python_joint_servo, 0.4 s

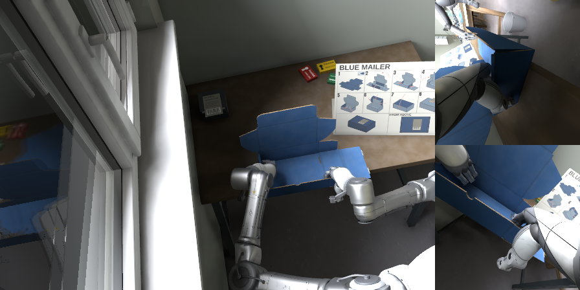R joints 47 12 -66 112 6 -109 91, 546 74 839, 9 9 -99, 98 -17 7, 73, tips 11 6 134, 25 96 135, 7 96 135, -11 96 131. L joints 38 51 -31 94 80 -57 -99, 743 284 840, 75 -5 -66, 29 92 27, 4, tips 17 -41 133, 23 -63 133, 5 -59 135, -11 -57 129. Torso joints 666. Base. Camera -125 539 2373, 56 -7 -82, -34 -93 -15
right.servo_j([0.812, 0.208, -1.149, 1.961, 0.110, -1.895, 1.592])
right.gripper.move(0.073)
right.move_thumb(0.011, 0.006, 0.134)
right.move_index(0.025, 0.096, 0.135)
right.move_middle(0.007, 0.096, 0.135)
right.move_ring(-0.011, 0.096, 0.131)
left.servo_j([0.660, 0.885, -0.545, 1.647, 1.389, -1.000, -1.725])
left.gripper.move(0.004)
left.move_thumb(0.017, -0.041, 0.133)
left.move_index(0.023, -0.063, 0.133)
left.move_middle(0.005, -0.059, 0.135)
left.move_ring(-0.011, -0.057, 0.129)
torso.move(0.666)
base.move(0.000, 0.000, 0.000)

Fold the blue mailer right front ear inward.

right.servo_j([0.806, 0.230, -1.133, 1.917, 0.004, -1.998, 1.694])
right.gripper.move(0.074)
right.move_thumb(0.012, 0.006, 0.134)
right.move_index(0.025, 0.095, 0.135)
right.move_middle(0.007, 0.095, 0.135)
right.move_ring(-0.012, 0.096, 0.131)
left.servo_j([0.658, 0.877, -0.553, 1.630, 1.390, -1.002, -1.734])
left.gripper.move(0.001)
left.move_thumb(0.020, -0.070, 0.120)
left.move_index(0.023, -0.051, 0.129)
left.move_middle(0.006, -0.048, 0.131)
torso.move(0.665)
